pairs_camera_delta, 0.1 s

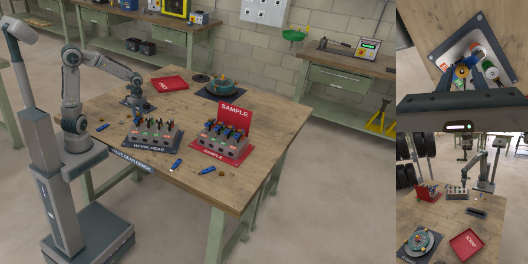R -367 -111 1796, -6 84 54, 65 -37 66, 40. Base. Camera 2050, 6 -83 -55

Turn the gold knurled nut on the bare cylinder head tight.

position x=+0 y=+0 z=+0 rotation rx=-1.6 ry=+20.8 rz=+13.7 grip=-14 | base forward=+0 left=+0 turn_left=+0.0
